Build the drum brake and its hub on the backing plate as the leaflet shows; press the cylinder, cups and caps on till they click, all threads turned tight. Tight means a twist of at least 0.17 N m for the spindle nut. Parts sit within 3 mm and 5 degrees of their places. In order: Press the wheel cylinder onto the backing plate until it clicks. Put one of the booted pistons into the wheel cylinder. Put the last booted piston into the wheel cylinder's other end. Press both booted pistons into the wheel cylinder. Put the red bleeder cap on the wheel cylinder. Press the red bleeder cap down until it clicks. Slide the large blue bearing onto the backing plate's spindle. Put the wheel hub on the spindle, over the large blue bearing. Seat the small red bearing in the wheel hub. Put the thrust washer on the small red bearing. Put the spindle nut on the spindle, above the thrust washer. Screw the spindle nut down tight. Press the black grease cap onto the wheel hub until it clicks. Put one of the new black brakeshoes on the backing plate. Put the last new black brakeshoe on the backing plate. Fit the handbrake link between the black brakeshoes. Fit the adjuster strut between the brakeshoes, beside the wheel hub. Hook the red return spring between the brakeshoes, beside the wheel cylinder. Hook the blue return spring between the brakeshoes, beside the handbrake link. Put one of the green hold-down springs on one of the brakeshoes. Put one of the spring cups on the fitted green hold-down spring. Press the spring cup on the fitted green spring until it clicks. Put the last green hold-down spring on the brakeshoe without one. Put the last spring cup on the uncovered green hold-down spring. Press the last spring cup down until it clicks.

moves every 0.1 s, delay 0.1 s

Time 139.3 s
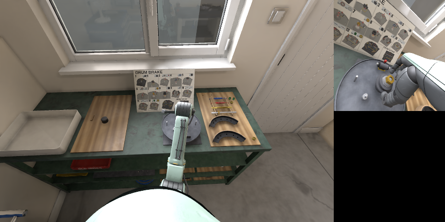C547 R521671391501600503531497595043t518514646i519600646m508552590r487549579e501655285 E486548

R494490488498500500500t498499500
R494490486
R497492487499500501500
R504496486
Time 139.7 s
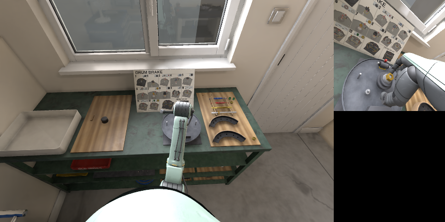C547 R519667386501600501531499595044t518513646i519600646m508552590r487549579e501656284 E486548

R509499484
R504501481
R494500481499500500500i501495501
R485500486i502494501
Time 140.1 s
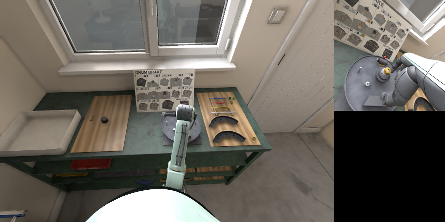C547 R521666380500600501531499595046t517513646i518604646m508552590r487549579e501658279 E486548

R479500495i502494501
R479501507i502496500
R485502516i502500500
R496502520i501503500
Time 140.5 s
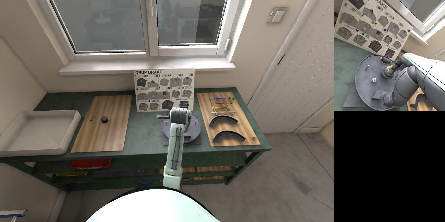C547 R514666377500600501532499595041t517513646i520594647m508552590r487549579e499659278 E486548

R506501519i500505500
R515500513i499506500
R520500505i498507500
R521500494i497505500
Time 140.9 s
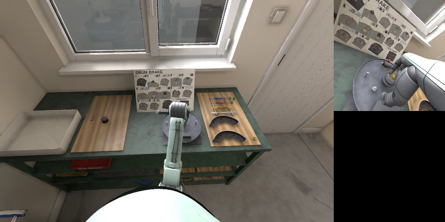C547 R515666384500600500531500595043t517513646i522597647m508552590r487549579e500656283 E486548

R515500485
R505500479
R494501480i499495500
R485501487i500495500
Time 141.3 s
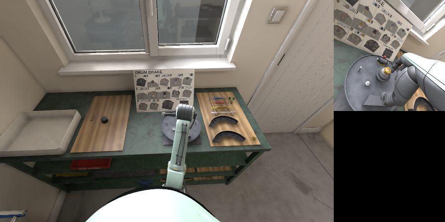C547 R521667379500600500531500595046t517513646i519604647m508552590r487549579e501657279 E486548

R480501496i501494500
R479501507
R484501516i501501500
R495501521i501504500
